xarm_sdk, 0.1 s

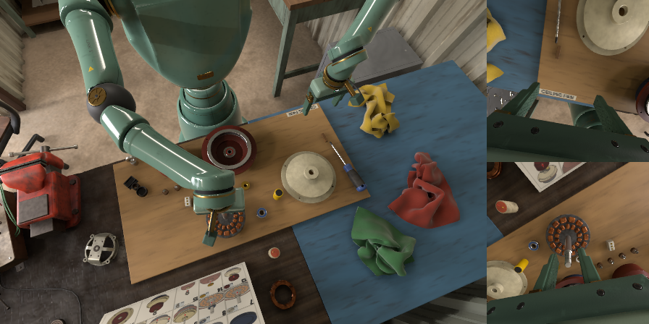R 636 -86 163, 0 0 -100, -27 -96 0, 34. L 427 304 163, -1 0 -100, 0 -100 0, 94. Base. Camera 770 -78 801, -36 13 -93, 34 94 0
right.set_servo_cartesian([635.8, -86.3, 163.3, -180.0, -0.2, -15.6])
right.set_gripper_position(263)
left.set_servo_cartesian([427.2, 303.8, 162.8, 180.0, 0.6, 0.0])
left.set_gripper_position(724)
base.move(0.0, 0.0, 0.0)

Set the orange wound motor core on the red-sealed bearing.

right.set_servo_cartesian([637.2, -86.6, 136.6, -179.7, -0.3, -15.7])
left.set_servo_cartesian([427.1, 303.7, 162.9, 180.0, 0.6, 0.0])
